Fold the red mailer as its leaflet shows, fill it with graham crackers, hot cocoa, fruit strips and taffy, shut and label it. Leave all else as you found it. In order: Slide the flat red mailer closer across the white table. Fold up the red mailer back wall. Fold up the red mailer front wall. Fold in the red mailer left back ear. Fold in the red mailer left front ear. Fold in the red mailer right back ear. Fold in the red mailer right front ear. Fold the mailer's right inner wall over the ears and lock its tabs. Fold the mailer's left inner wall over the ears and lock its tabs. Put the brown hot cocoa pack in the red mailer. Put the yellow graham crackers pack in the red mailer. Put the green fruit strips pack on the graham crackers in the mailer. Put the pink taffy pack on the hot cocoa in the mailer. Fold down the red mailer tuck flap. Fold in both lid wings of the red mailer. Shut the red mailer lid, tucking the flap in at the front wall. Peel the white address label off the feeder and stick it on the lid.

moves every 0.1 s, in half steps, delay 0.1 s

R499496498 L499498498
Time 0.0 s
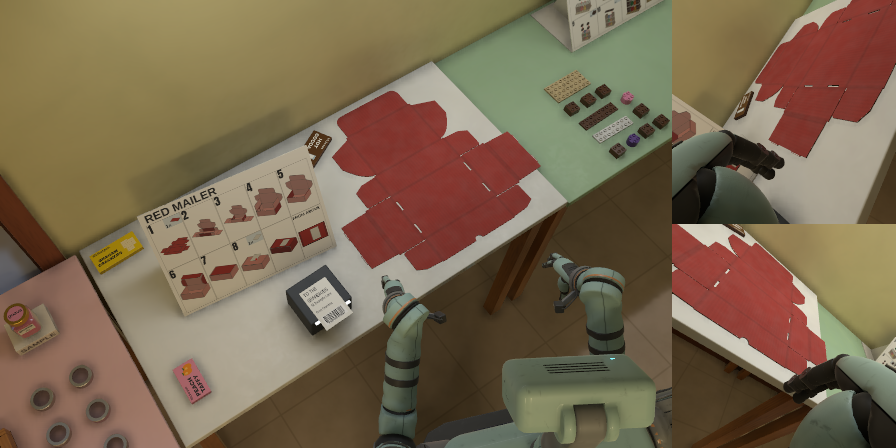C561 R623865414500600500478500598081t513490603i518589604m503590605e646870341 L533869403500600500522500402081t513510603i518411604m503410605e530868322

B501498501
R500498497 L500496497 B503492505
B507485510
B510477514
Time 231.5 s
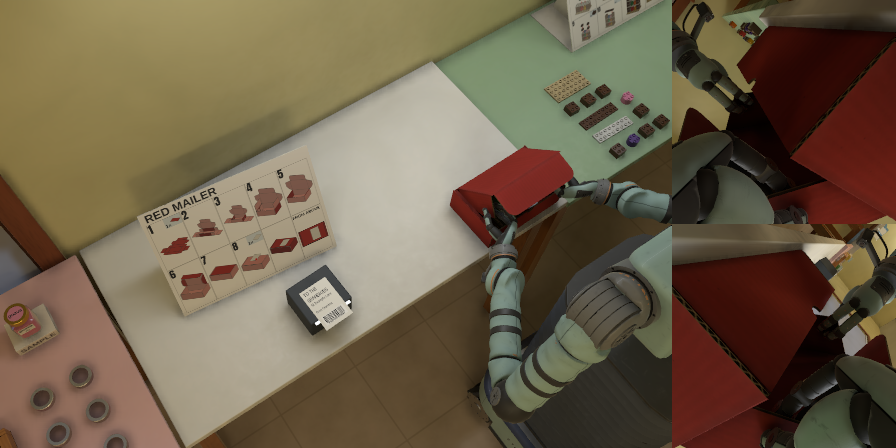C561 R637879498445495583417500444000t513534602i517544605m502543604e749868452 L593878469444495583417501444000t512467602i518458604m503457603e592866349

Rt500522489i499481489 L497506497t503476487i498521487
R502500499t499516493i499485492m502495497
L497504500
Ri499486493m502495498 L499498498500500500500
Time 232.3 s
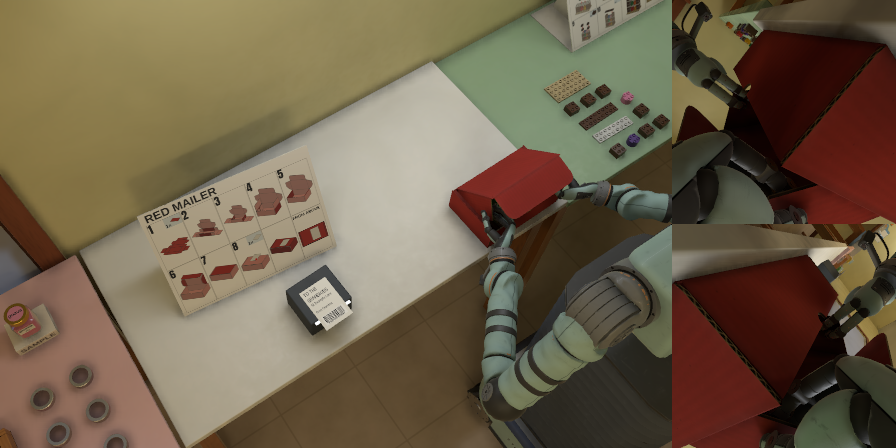C561 R638879499444494583417500444000t512532603i520542604m504543604e750867455 L593879469444494583417501444000t512467602i518458604m503456603e588864349

Rt500508497i498495498m500498499 Lt501490496i499509496m501503499
Rt501500500i501500500m500500499 Lt500500499i500499500m500499500
Rt501499500i504501500m500501500 Lt500501500
Rt501499500i502502500m500502500 L500498500t500501500i500498500m499498500
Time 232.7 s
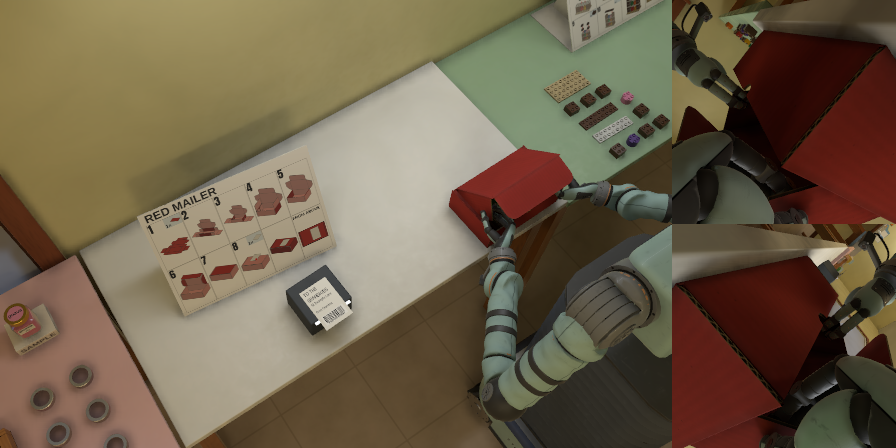C561 R638880499444494583417500444000t512531604i519544605m504544604e750867455 L593879469444494583417500444000t512469603i517456605m503455603e588864349

Rt500499500i501502500m500503500 Lt500501500i500498500m500498500
Rt500497500i501504500m500504500 Lt500503500i500496500m500496500
Rt501492500i500509501m500509501 Lt501507500i500491500m500492501
Rt501494501i499509501m500508501 Lt501507501
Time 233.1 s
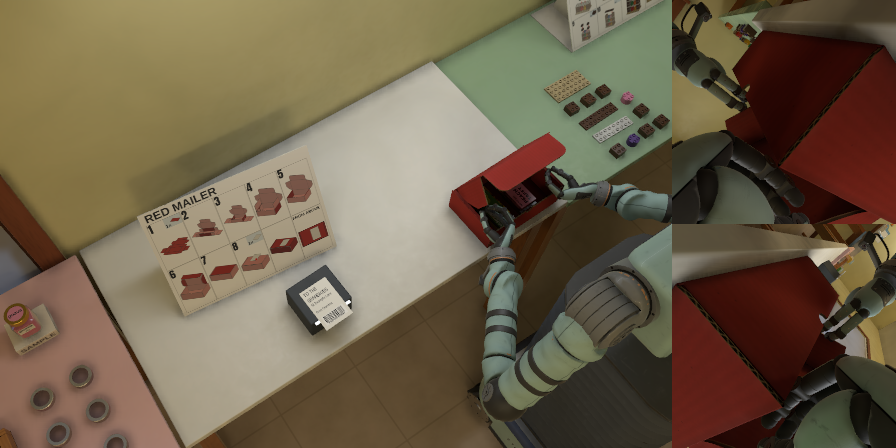C561 R637880499444495583417500444007t512528604i520547604m504547604e750867455 L593879469444495583417500444006t512471603i517453605m502452603e588864349

Rm500506501 Lt501504502i500494501m501494502
Ri498503500 Li500497501m501497501
hold
Li500499500
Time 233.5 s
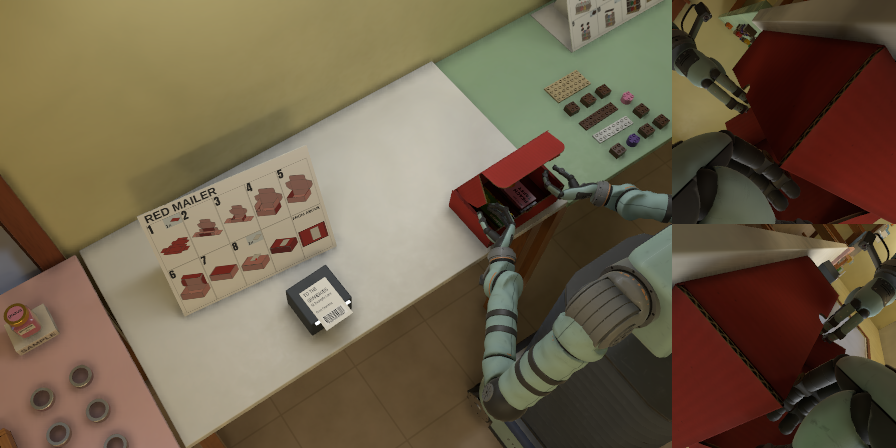C561 R637880499444495583417500444020t513523605i518555605m504555605e750867455 L593879469444495583417500444019t513477605i517445605m503445605e588864349

Rm499501500
hold
R511496485 L510498484
R526494465 L523500465
R538490461 L523496452
R547488469 L514490444
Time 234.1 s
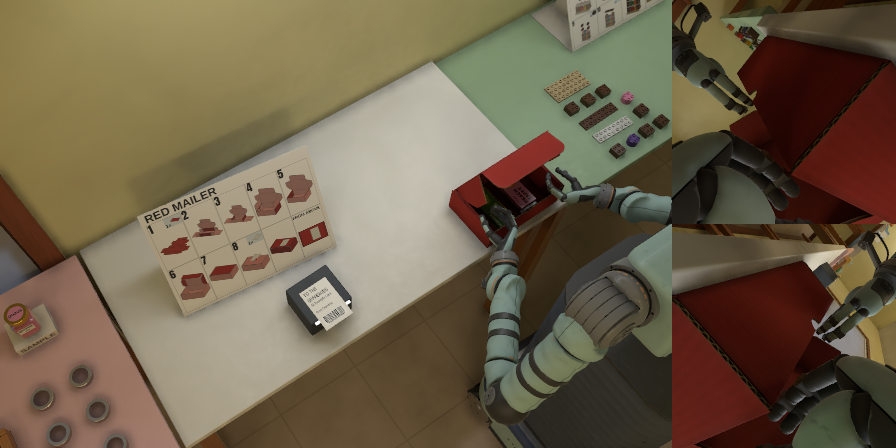C561 R640880495444495583417500444020t513523605i518555605m503556605e753867451 L595879465444495583417500444019t513477605i517444605m503445605e590864345

R559484487 L494484440
R569480505 L473480436
R551484512 L473484455
R521492506 L487492482
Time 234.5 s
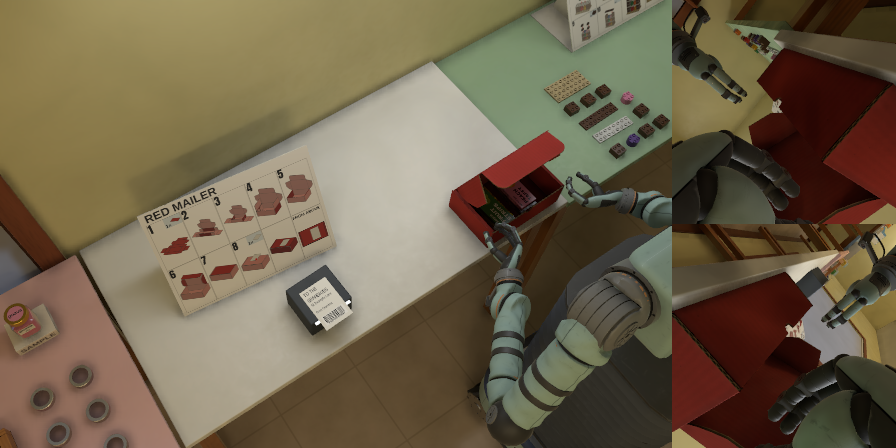C561 R653877492444495583417500444020t513523605i518555605m503556605e765860450 L594877452444495583417500444019t513477605i517444605m503445605e586856334

R504498502
hold
R500498500500500500500t500499500i500501500m500501500
R491490502493498495500t500496500i500504500m500504500 L505490509492500496500t500504499i500496500m500496500
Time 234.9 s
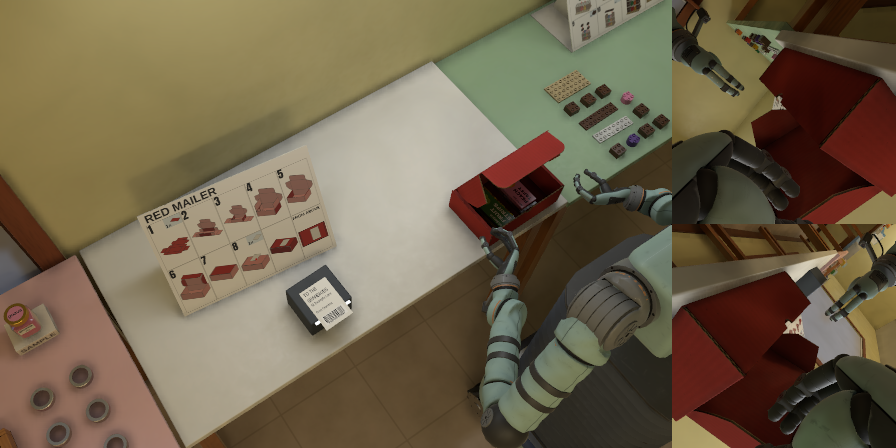C561 R655876493444495583417500444020t513523605i518555605m503556605e767858451 L592876450444495583417500444019t513477605i517444605m503445605e584854333

R478478505484494487500i500504500 L515478527482502491500
R474470506480492483500e457540439 L518468531478504487500t500504500
R474470506478490480500 L516468528474504485500
R473472512479492481500 L507476528473502486500
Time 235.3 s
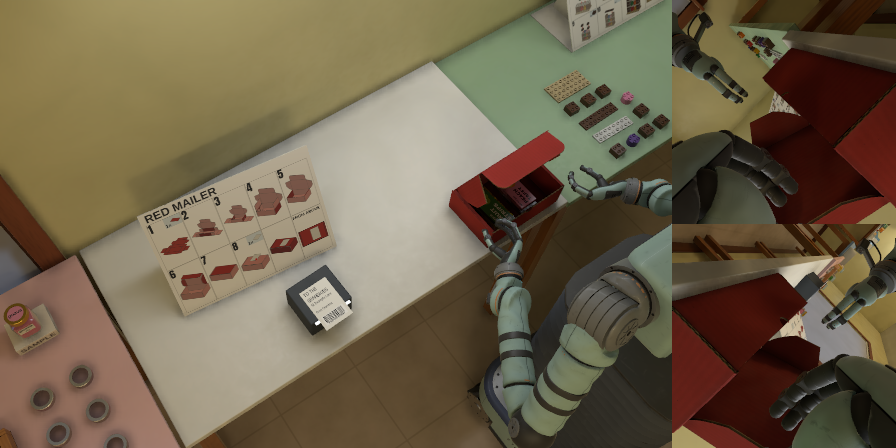C561 R651873494441507581419502441027t513519605i518559605m503559605e762863444 L595872455446506584416500446026t513480604i517441605m503441605e605864334

R470478520484496484500 L497482534478500490500
R466484525488498489500 L488486539486498493500
R466488528e456514529 L484490540493500495500e473514546
R469490528t500506500i500496500m500496500e463510528 L481492537t500494500i500505500m500504500e453506534
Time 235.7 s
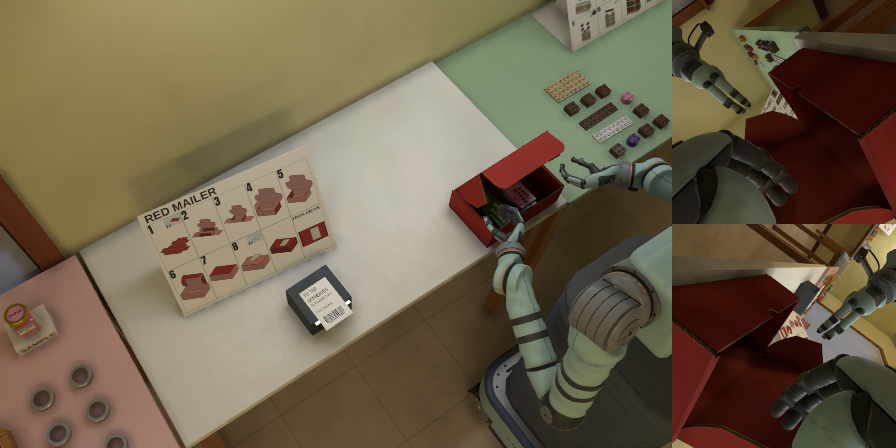C561 R645869498440524576422503437028t513519605i518559605m503560605e750869443 L595869462447523582416498446028t513481605i517440605m503441605e619872347

R474492525m500495500e469506528 L482492531t500493500e464504532
R478494521t500506500i500495500m500495500e474504525 L486492527t500494500i500505500m500505500e479504531
R481494518t500505500i500495500m500495500e477502522 L488492523t500495500i500506500m500505500
R486494514t500505500i500495500m500495500e483502517 L490494519t500495500i500505500m500505500
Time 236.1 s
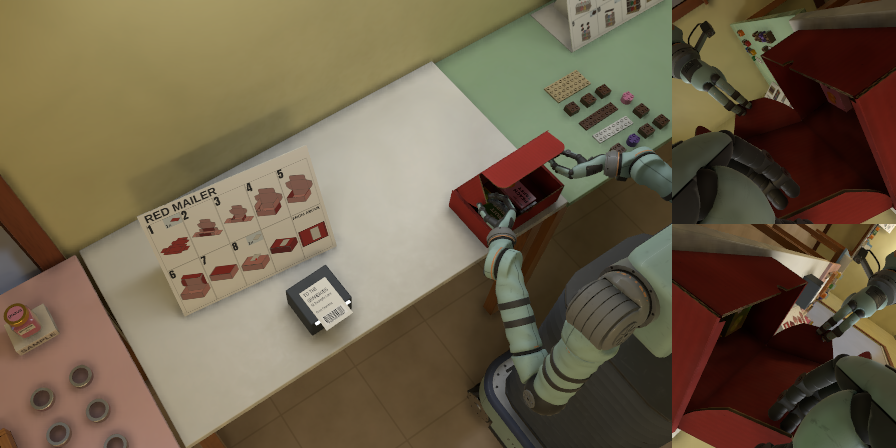C561 R639868504440525576422503437018t513524605i518555605m503555605e743871449 L591868470448525582416498446018t513475605i517445605m503445605e611873355

R494496508t500505500i500495500m500495500e491500508 Lt500495500i500506500m500505500
Rt500505500i500495500m500495500e497500503 L500496500t500495500i500506500m500505500
Rt500505500i500495500m500495500 Lt500499500i500506500m500505500
Rt500505500i500495500m500495500 Li500506499m500505500
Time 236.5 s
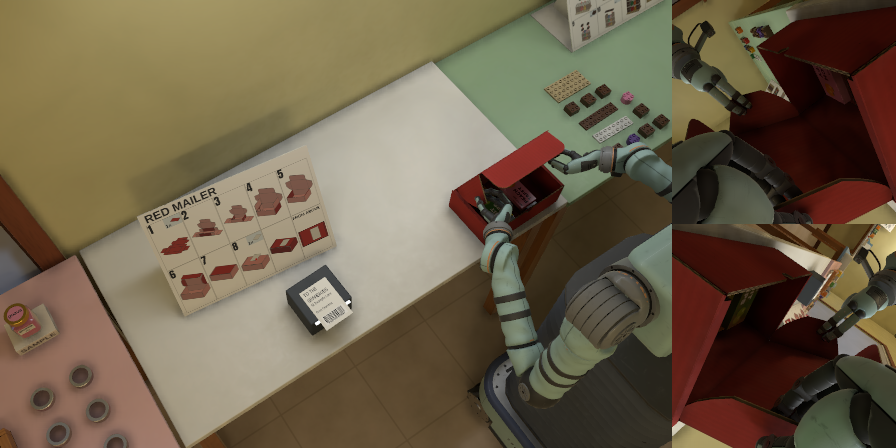C561 R636868506440525576422503437007t513530605i518549605m503549605e740871452 L589867472448525582416498446007t513471605i517452606m503451605e610873358

Rt500505500i500494500m500494500 Lm500505500
R496496495498502501500t500504498i500497499m501498499 L504496502500498500500t500495498m500500499
R485496489496508501500t502518492i499490495m501494496 L512496508500492497500t501485495i499507497m500502498
R482500484497512503500t504530484i498483490m501491494 L516500510502490496500t503473488i499515493m501506496e526504509
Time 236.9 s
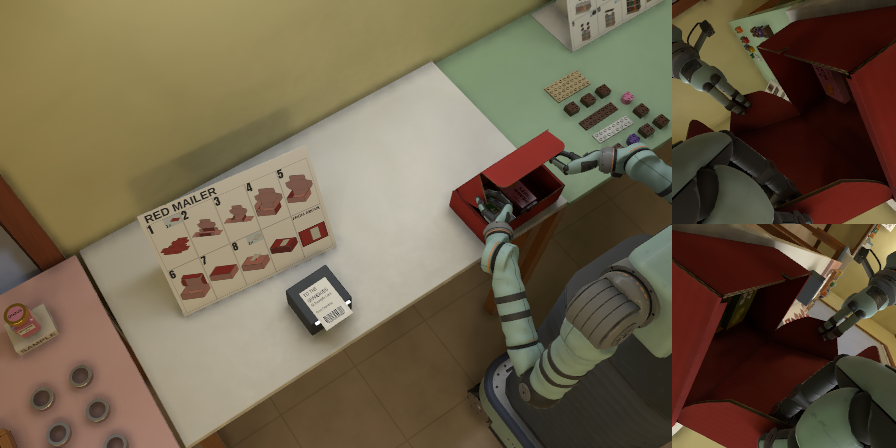C561 R636868506440525576422502438000t513532605i518545606m503545606e740871451 L589867472447525581416498446002t513471605i518457605m503456605e611873358

R494510484506508508500t505534480i498481487m501490494 L514510498508494504500t505467482i498521488m501509495e500496482
R506520482512502511500t505532481i498480488 L513520487513500510500e488492463
R512526483515500511500i498479488 L513526484516500510500t504469483i499522487e482490460
R511528485517500512500m498490495 L511528485517500512500e471488462
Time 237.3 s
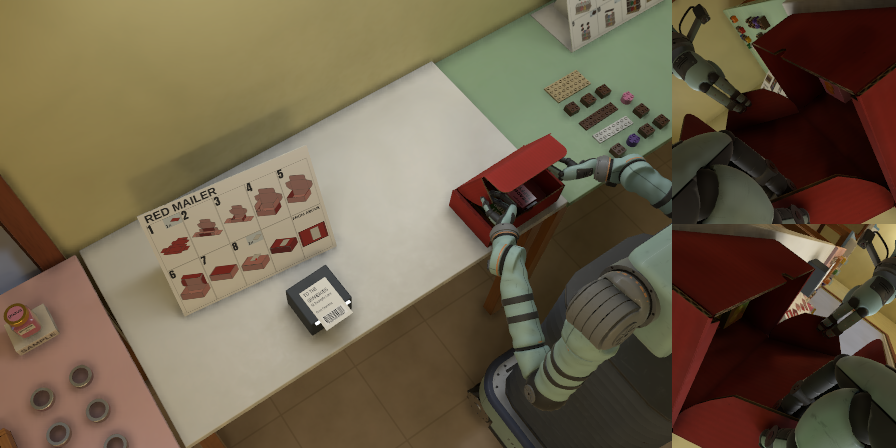C561 R635870503443519580418500442000t514535604i518545605m506544605e738873444 L592870472443519580418500442000t513467604i517458605m504457604e613873355

R511528488517500512500 L508528485516500513500
R509528490516500513500 L505528488516500513500
R509530490516500513500 L505530488516500513500
R510526494513500510500 L504526489513500510500
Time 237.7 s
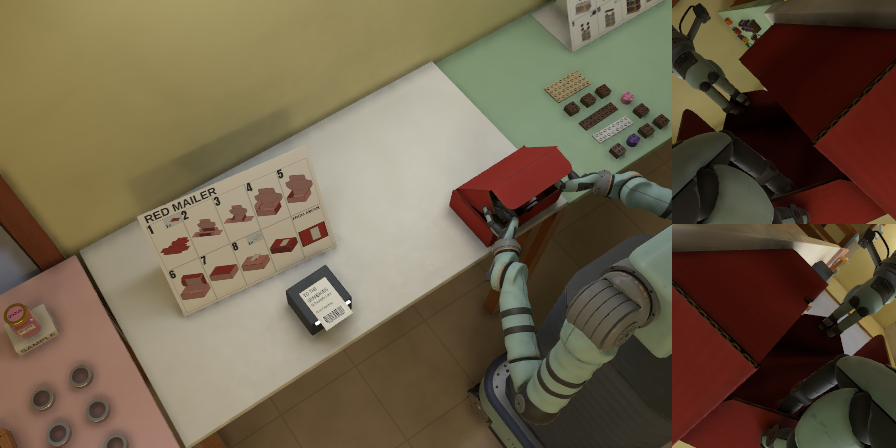C561 R637876500442504582418500442000t513536604i518545605m501544605e748869450 L594876470442504581419500442000t513467604i517458605m504457603e605870348

L502514493
R503502497
hold
hold
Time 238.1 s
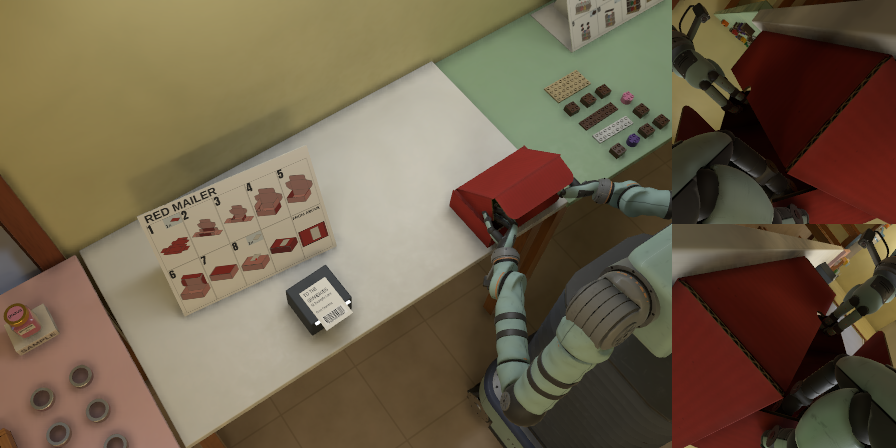C561 R638879499443496582418500443000t512535604i517545605m501544605e751866457 L594879468442496581419500442000t513467604i517458605m504457603e598868347

Lt503480491i499514493m500505498
Lt500496499i500502499m500501500
Lt500501500i500499500m500499500
Lt500501500i500498500m500498500
Lt500501500i500498500m500498500
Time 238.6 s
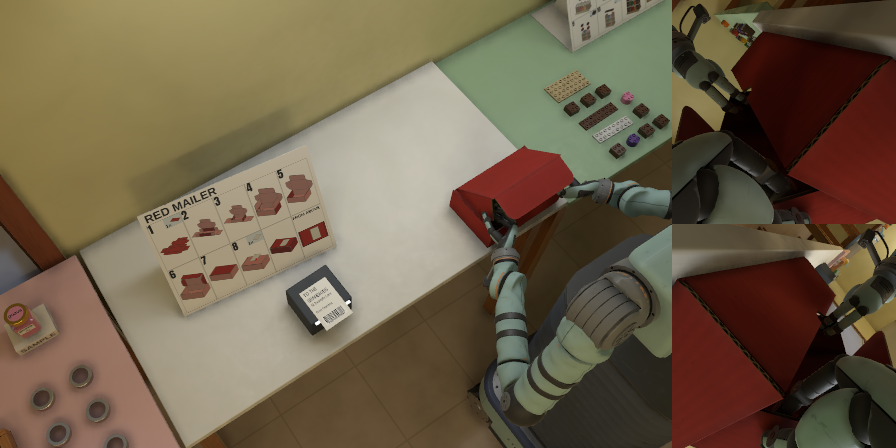C561 R638879499442496582418500442000t512535604i517545605m501544605e751866457 L594879468442497581419500442001t512470605i517456605m504456604e598868347

Lt500501500i500497500m500497500
Lt501506499i500491500m500492500
Lt501509499i500490500m500491501
Lt500506500
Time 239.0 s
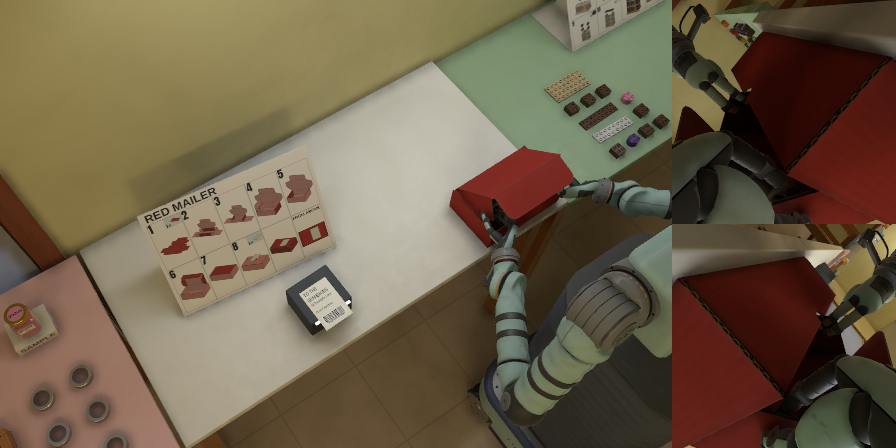C561 R638879499442496582418500442000t512535604i517545605m501544605e751866457 L594879468442497581419500442010t513473604i517451605m504450604e598868347

Lm499496501
Lt500500501
Lt500499500
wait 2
Rt504531482i498478488 L505496491
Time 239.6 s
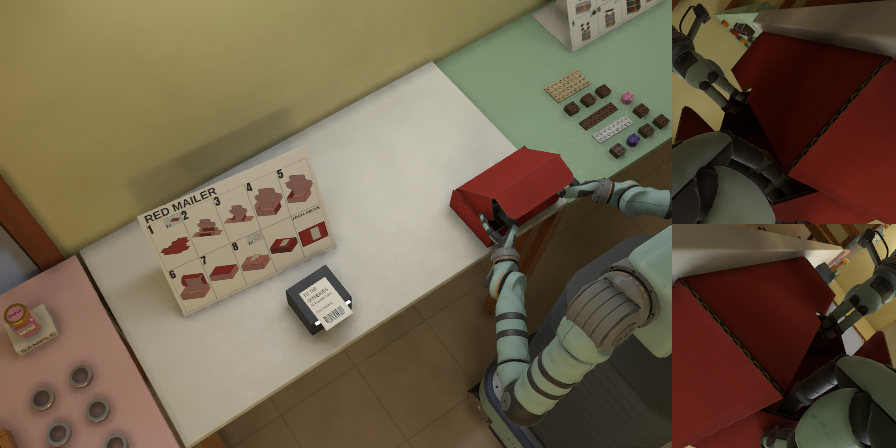C561 R638879499442496582418500442000t512535604i517545605m501544605e751866457 L594879468442497581419500442019t513477604i517445605m503445605e598868347

L520494468
L526490447
L516486435
L495484431499500498500t500505500i500495500m500495500
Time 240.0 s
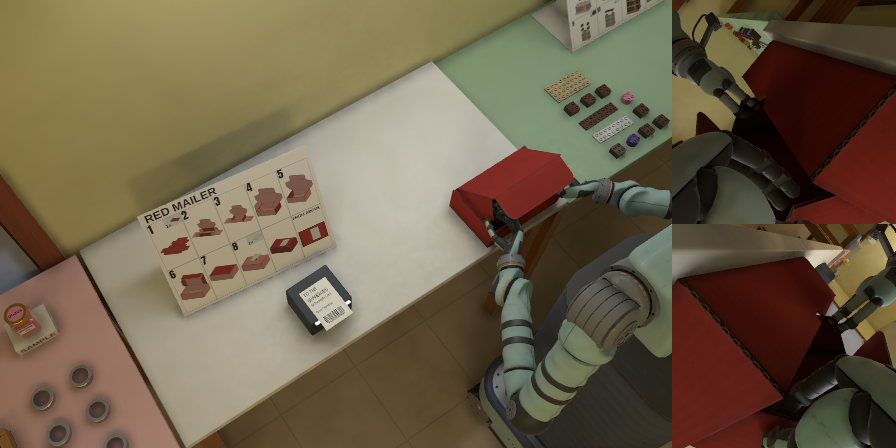C561 R638879499442496582418500442000t512535604i518545605m501544605e751866457 L598879462442497581419500442019t512477604i517445605m503445605e601866341

L472482432494500492500t500511500i500489500m500489500
L457484436490502485500t500515500i500485500m500485500
L450488446484502477500t500515500i500485500m500486500
R500498500 L446490454480500473500m500491500
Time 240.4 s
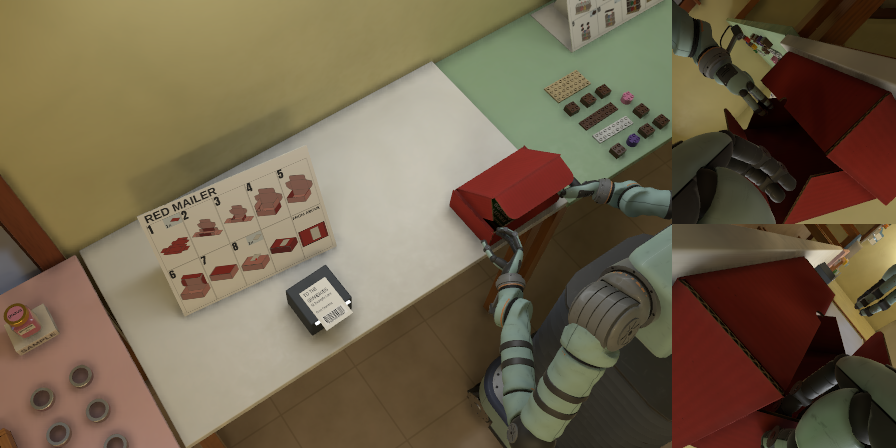C561 R638879499442496582418500442000t512535604i518544605m501544605e751866457 L593876447443505582418502442039t512486604i517435605m503435605e596857327

L446492457477500472500
L445494460477500472500
L447492461478500471500
L449490467478500471500
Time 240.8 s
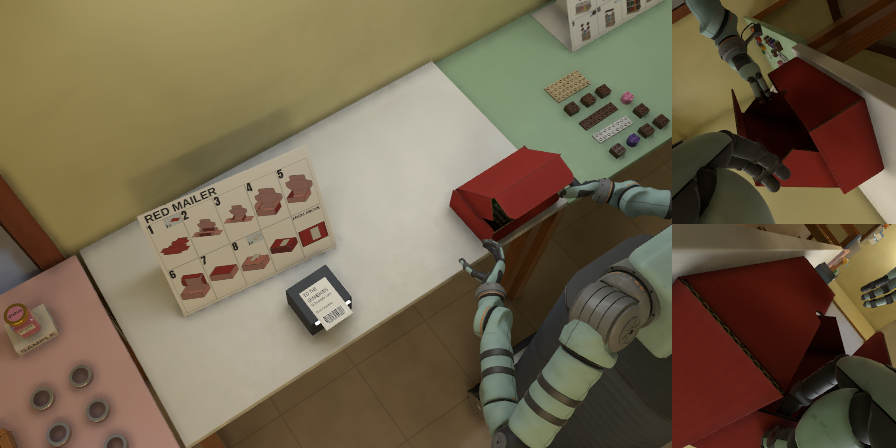C561 R638879499442496582418500442000t512535604i518544605m501544605e751866457 L581875437447531579419509442058t512496604i517425605m503426605e584843320

L458484481477500472500
L467478498476500471500e466458510
L483468520476500471500e492508515
L493462535478498471500e489526527
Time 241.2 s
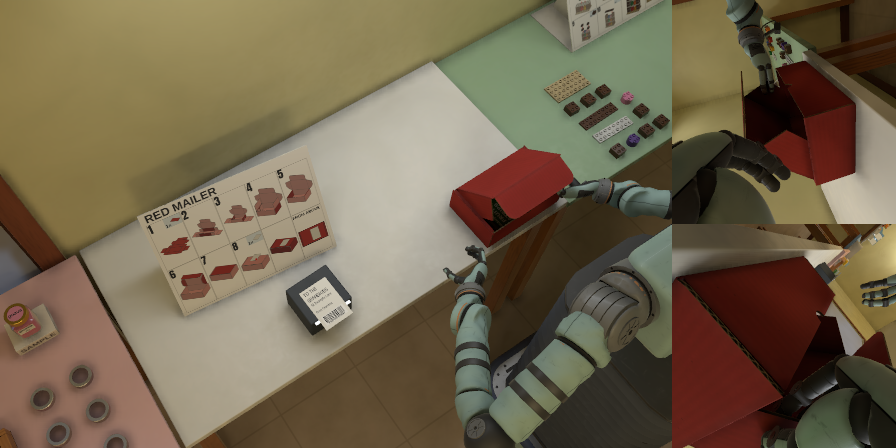C561 R638879499442496582418500442000t512535604i518544605m501544605e751865457 L572873433457555571422517440058t512496604i517425605m503426605e570826320

Rt505531482i498478487m503489494 L495460541480494473500e478522539
L497458544484490472500
L499460545490482472500
L500460544493476472500
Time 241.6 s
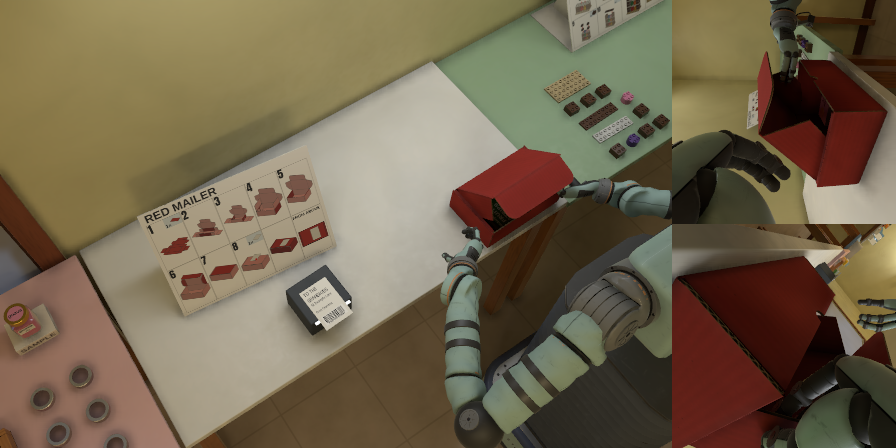C561 R638879499442496582418500442000t512535604i517544605m501544604e751865457 L571866441468573560429523434058t512496604i517425605m503426605e566830328

L500458544494474474500
L500458544495474473500
L500460544497472474500
L501460541495472475500
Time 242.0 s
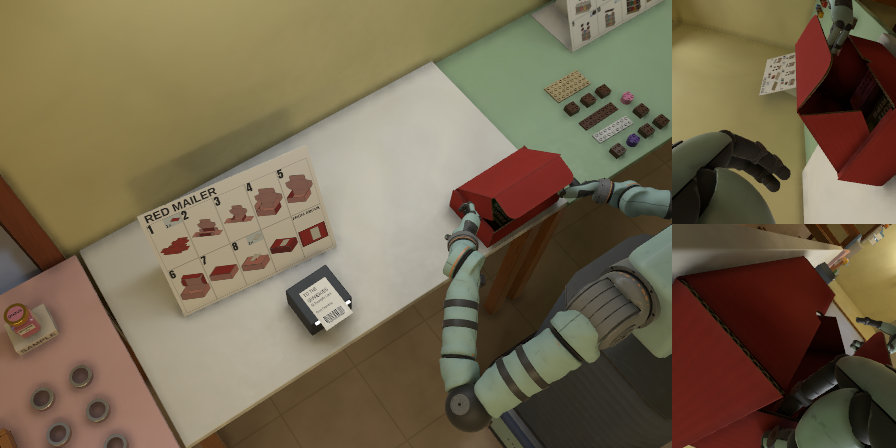C561 R638879499442496582418500442000t512535604i517544605m501544604e751865457 L570858450474582551448532421058t512496604i517425605m503426605e564838339

L502460543494474474500
L505462543495474473500
L510466541497472474500
L525474539495474475500
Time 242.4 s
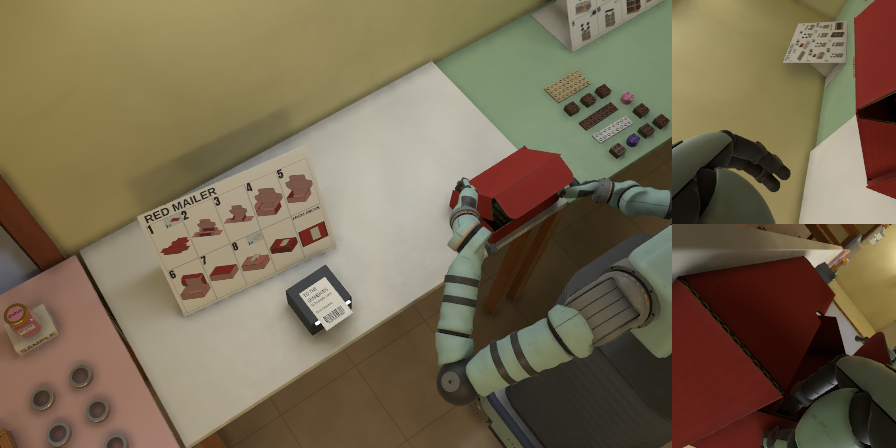C561 R638879499443496582418500442000t512535604i517544605m501544604e751865457 L571850460481589542472536411058t512496604i517425605m503426605e561843353

L551488536494474474500e513534575
L569498533494472474500
L578502531495472475500
L581504531497474474500
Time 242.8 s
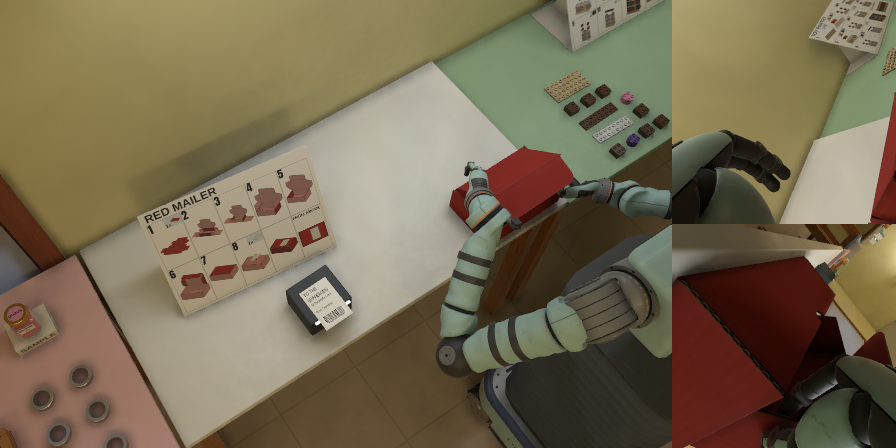C561 R638879499443496582418500442000t512535604i517544605m501544604e751866457 L581848468491593535499535406058t512496604i517425605m503426605e564850369

L582504530495474473500
L582504530494474474500
L582506530494474474500
L582506530494474474500
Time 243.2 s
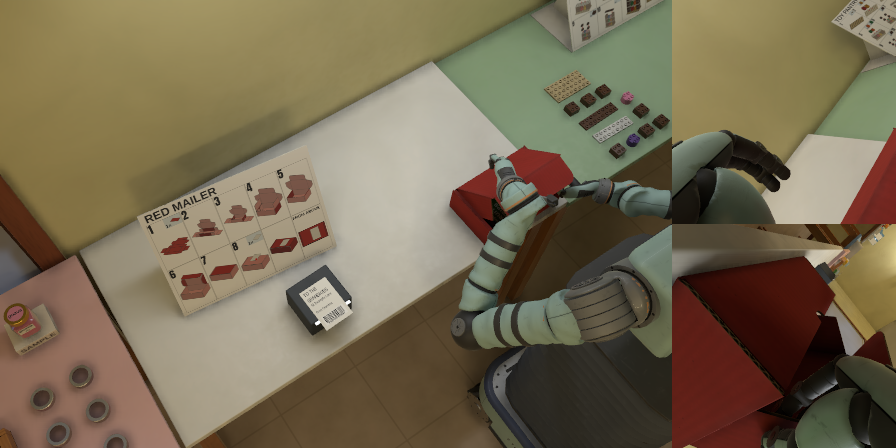C561 R638879499443496582418500442000t512535604i517544605m501544604e751866457 L599850475503595531524529407058t512496604i517425605m503426605e575858386

L581506529495474475500
L581504529495474475500e573514559
L581506529494474474500e545494557
L567506525495478478500e526486546
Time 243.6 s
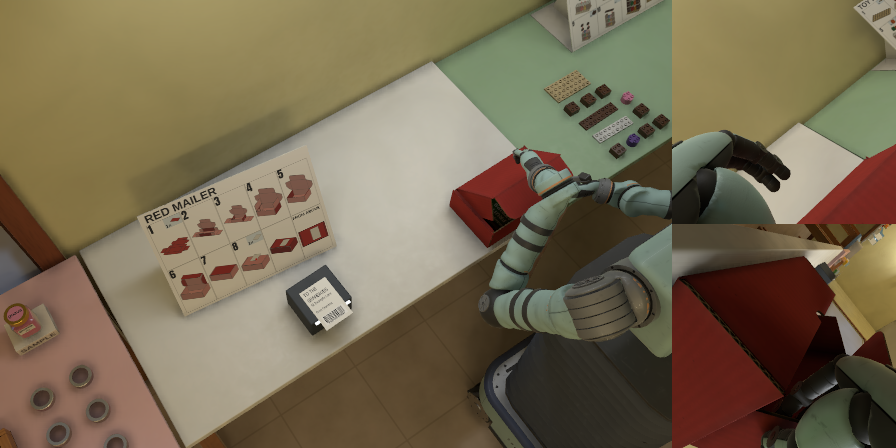C561 R638879499443496582418500442000t512535604i517544605m501544604e751866457 L617852482515595528547518414058t512496604i517425605m503426605e592863401

L535500510498488488500e510492525
L508498501
hold
hold
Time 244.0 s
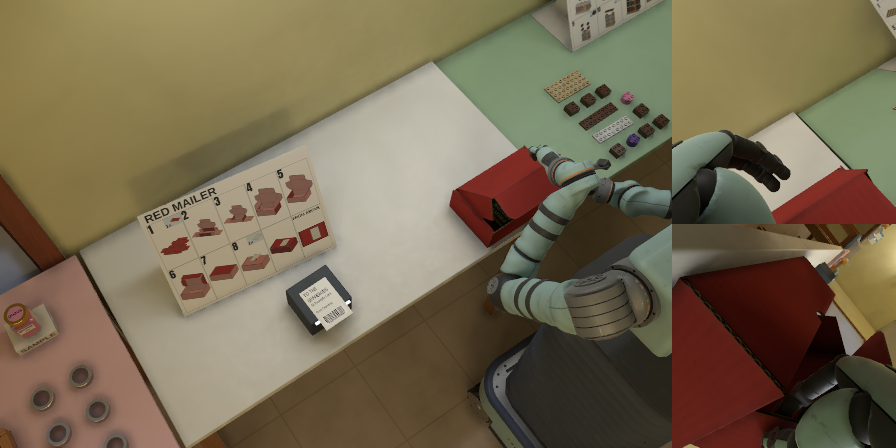C561 R638879499442496582418500442000t512535604i517544605m501544604e751866457 L626853485522594528557511419058t512496604i517425605m503426605e596861407

hold
hold
hold
L499498496
Ri499477487
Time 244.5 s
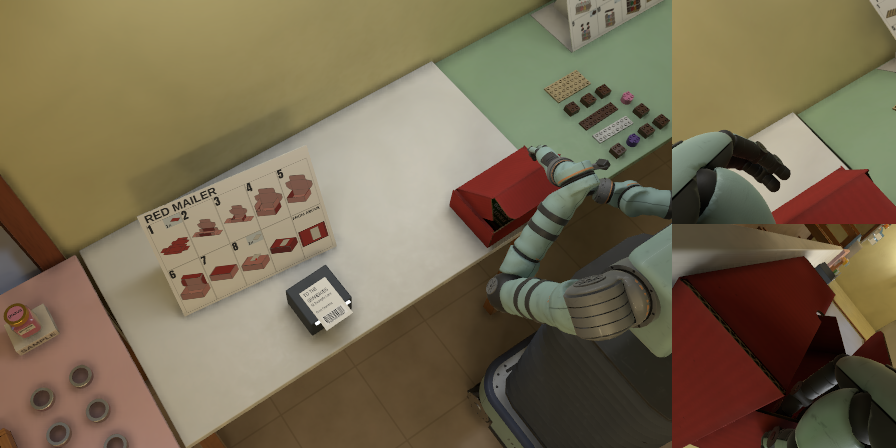C561 R638879499442496582418500442000t512535604i517544605m501544604e751866457 L626853485522594528557511419058t512496604i517425605m503426605e595861407

hold
L499496498
L499498498
L499510498499500498500e485494494
L499524498497500497500e475494489
L497530500497500497500
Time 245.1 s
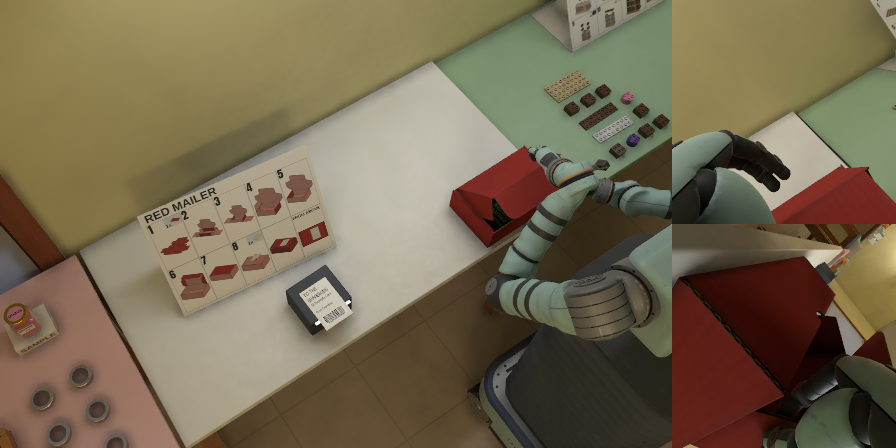C561 R638879499442496582418500442000t512535604i517544605m501544604e751866457 L626854485522594527557510419058t512496604i517425605m503426605e594861406

L497530500497500497500
L497524500497500497500
Rt504528485i500480489m503489495 L499520498496500498500
Rt502512495i500491496m502496498 L499512498
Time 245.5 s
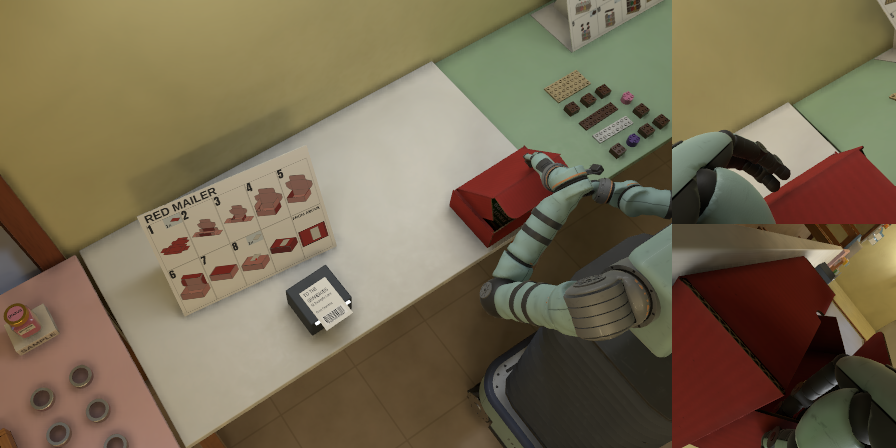C561 R638879499442496582418500442000t512535604i517544605m501544604e751866457 L626860485524594526557507418058t512496604i517425605m503426605e591861404

Rt500499500i500501500m500501500
Rt500499500
Rt500499500i500502500m499502500
Rt500499500i500502500m499502500
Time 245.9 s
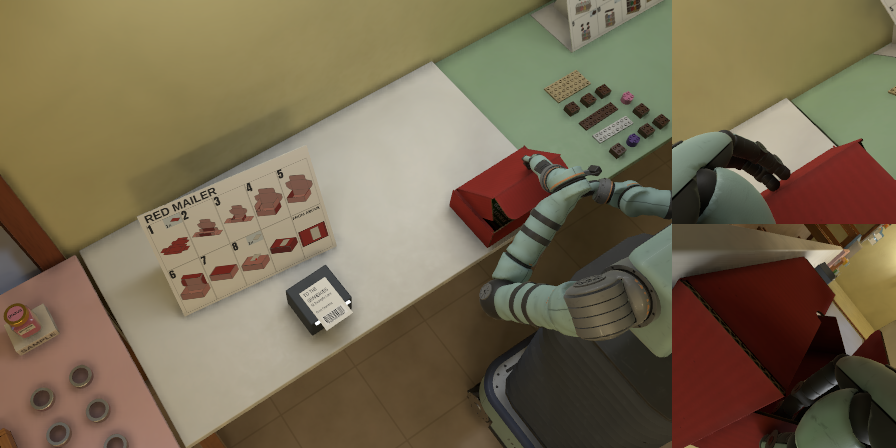C561 R638879499442496582418500442001t511532604i517545605m501545605e751866457 L625862485524594524557506418059t513496604i517425605m503425605e591861403

Rt500497499i500505500m499504500 Lt500499500
Rt501491499i500509500m500509500
Rt502490499i501508500m502508500
Rt501494500
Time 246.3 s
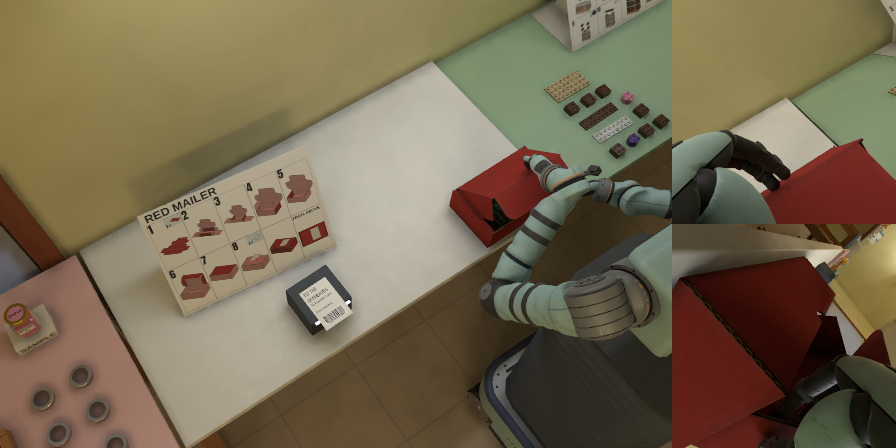C561 R638879500442497582418500442010t511528604i517550605m500550605e751866457 L625862485524594524557506418059t513496604i517425605m503425605e591861403

Rm502502501
Rt500501501m502501501
Lm500501501
hold
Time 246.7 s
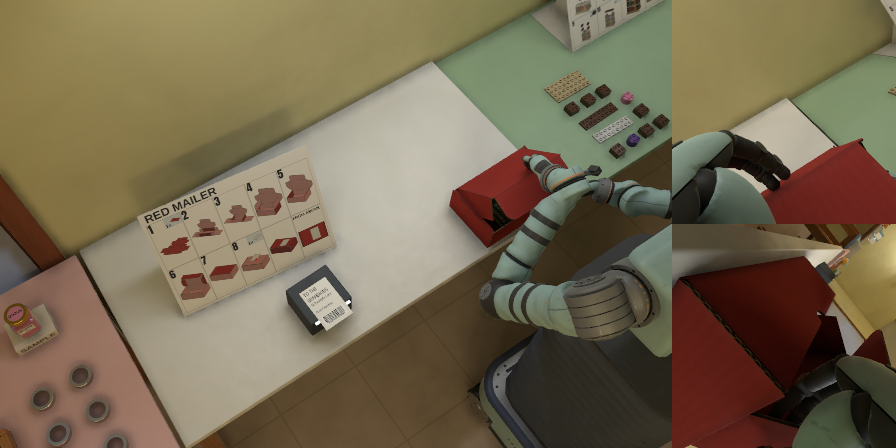C561 R638879500442497582418500442021t512522604i518555605m503556605e751866457 L625862485524594524557506418059t513496604i517425605m503425605e591861403

R502496496
R513496481
R528494461
R544490459 Lm500501500
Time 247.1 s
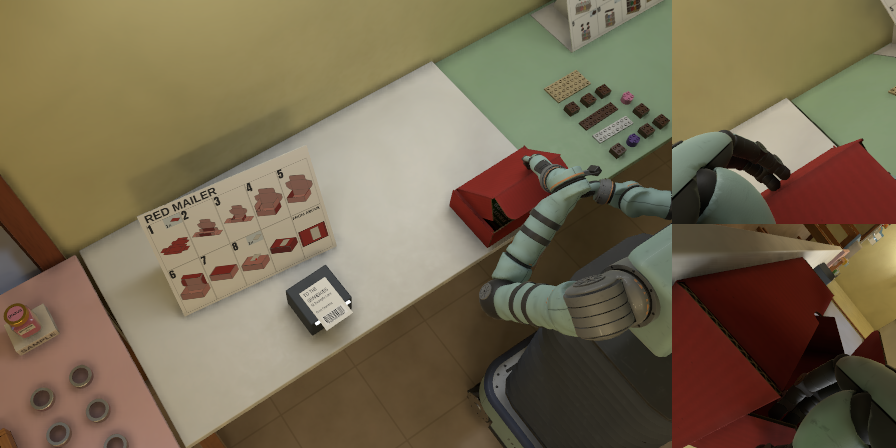C561 R639879498442497582418500442020t513523605i518556605m504556605e753865456 L625862485524594524557506418059t513496604i517425605m503425606e591861403

R555486470t500502500i500499500m500498500
R560486497497498497500t500506500i500496500m500494500
R556490526491498495500e553452539 L502498499m500502499
R541498552482498491500t500505500i500496500m500494500e535454557
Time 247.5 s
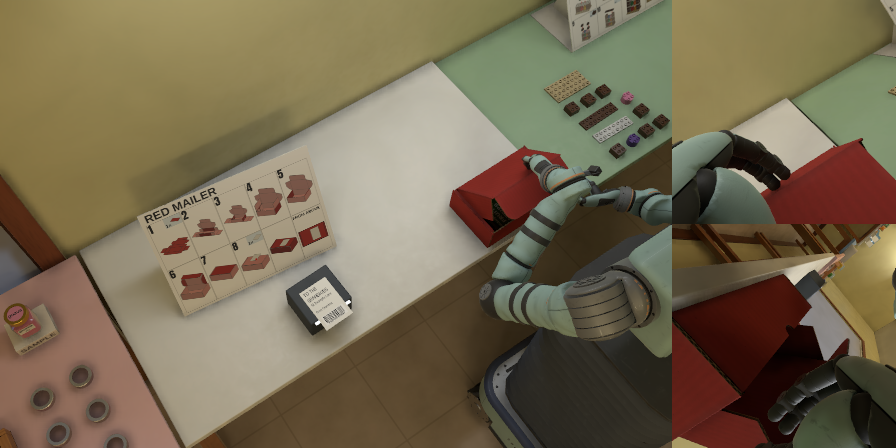C561 R651877492442498581419500442016t513525605i518554605m504554606e764860451 L625862485524594524557506418058t513496604i517425605m504424606e591861403

R522508570476496486500t500505500i500496500m500494500
R511514582473496483500t500505500i500496500m500494500
R504514586470496483500t500505500i500495500m500494500 Lm500502500
R497512581469496482500t500505499i500495500
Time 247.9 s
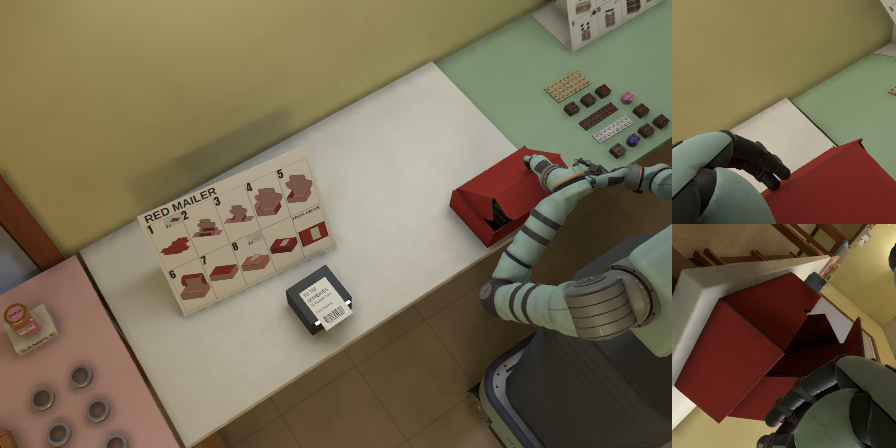C561 R657880507441517578420498440004t513532605i518549605m504546606e768850467 L625862485524594524557506418058t513496604i517425605m504425605e591861403

R490512576469496482500i500495500
R474506566469496482500i500496500m500498499
R453498552469496482500t501511496i499494497m500495497
R437494540469494482500t503522490i499486493m500492496
